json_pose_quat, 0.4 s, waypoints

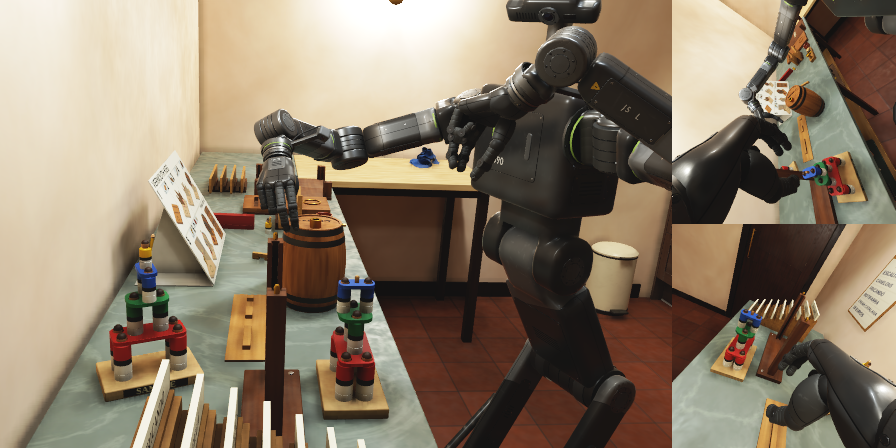R 533 -73 251, -11 26 -96, 43 88 19, 50, tips 15 14 125, 24 79 125, 6 79 125, -10 40 66, -21 39 60. L 358 241 422, 34 -11 -93, 3 99 -11, 35, tips 15 -22 124, 24 -72 126, 6 -72 125, -10 -40 66, -21 -39 60. Base. Camera 948 1042 602, -40 -87 -28, -91 40 5
{"right": {"position": [0.533, -0.073, 0.251], "rotation": [0.083, -0.214, -0.966, -0.118], "gripper": 0.050, "thumb": [0.015, 0.014, 0.125], "index": [0.024, 0.079, 0.125], "middle": [0.006, 0.079, 0.125], "ring": [-0.010, 0.040, 0.066], "little": [-0.021, 0.039, 0.060]}, "left": {"position": [0.358, 0.241, 0.422], "rotation": [0.174, 0.006, 0.983, -0.055], "gripper": 0.035, "thumb": [0.015, -0.022, 0.124], "index": [0.024, -0.072, 0.126], "middle": [0.006, -0.072, 0.125], "ring": [-0.010, -0.040, 0.066], "little": [-0.021, -0.039, 0.060]}, "base": [0.000, 0.000, 0.000]}

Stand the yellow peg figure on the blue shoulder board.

{"right": {"position": [0.543, -0.217, 0.216], "rotation": [0.033, -0.305, -0.942, -0.136], "little": [-0.021, 0.038, 0.059]}, "left": {"position": [0.358, 0.240, 0.422], "rotation": [0.174, 0.006, 0.983, -0.054], "ring": [-0.010, -0.040, 0.065], "little": [-0.021, -0.040, 0.059]}}
